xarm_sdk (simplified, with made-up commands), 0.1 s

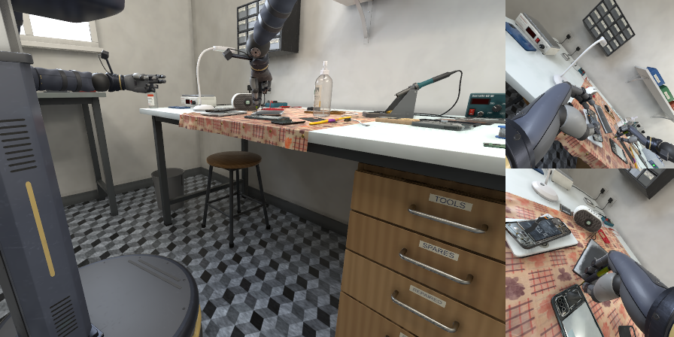R 583 -168 817, 15 7 -99, 89 43 16, 1, tips 16 38 123, 25 56 126, 6 53 124, -10 42 56, -22 41 51. L 470 230 905, 29 -96 0, -96 -29 0, 35, tips 15 -22 124, 24 -72 125, 6 -72 125, -10 -40 66, -22 -39 59. Base. Camera -283 -670 856, 82 49 -29, 52 -86 0
right.set_servo_cartesian([582.7, -168.0, 817.3, 170.6, 0.3, 115.7])
right.set_gripper_position(13)
right.move_thumb(15.6, 38.3, 123.2)
right.move_index(24.8, 56.5, 125.5)
right.move_middle(5.5, 53.0, 123.7)
right.move_ring(-10.1, 42.1, 56.2)
right.move_little(-21.7, 41.4, 50.7)
left.set_servo_cartesian([469.6, 229.8, 904.9, -76.9, -89.8, -176.1])
left.set_gripper_position(309)
left.move_thumb(15.4, -22.1, 124.1)
left.move_index(23.6, -72.0, 125.2)
left.move_middle(6.0, -71.9, 125.3)
left.move_ring(-9.7, -39.9, 65.7)
left.move_little(-21.6, -38.5, 59.3)
base.move(0.0, 0.0, 0.0)

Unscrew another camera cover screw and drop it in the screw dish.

right.set_servo_cartesian([582.0, -170.9, 807.2, 171.3, 0.2, 120.7])
right.set_gripper_position(0)
right.move_thumb(17.0, 54.6, 116.5)
right.move_index(21.9, 46.0, 121.5)
right.move_middle(5.4, 46.8, 120.4)
right.move_ring(-10.5, 41.5, 56.5)
right.move_little(-21.3, 41.5, 50.7)
left.set_servo_cartesian([471.3, 229.2, 904.1, -99.6, -89.9, -153.4])
left.set_gripper_position(306)
left.move_thumb(15.6, -22.1, 124.4)
left.move_index(23.6, -71.5, 125.2)
left.move_middle(6.0, -72.0, 125.3)
left.move_ring(-9.8, -39.9, 65.7)
left.move_little(-21.4, -39.0, 58.7)
